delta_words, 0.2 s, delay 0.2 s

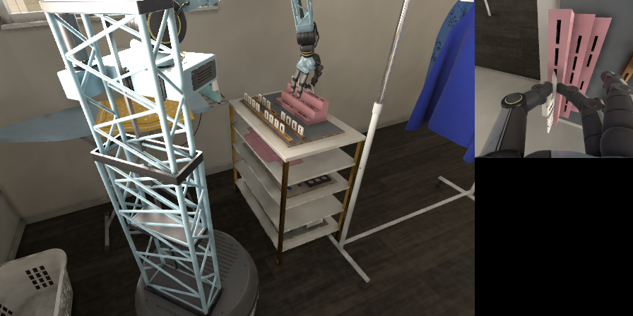R 372 528 1439, 22 95 24, -89 30 -35, 1, tips 0 -12 176, 30 95 177, 0 12 178, -30 95 177. Base. Camera 709, -2 57 82, 100 4 0

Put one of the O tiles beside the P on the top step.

R left 1 down 7 near 6 tipnear 1 tipleft 1 close 1t500506498i500501499m500490496r500500500
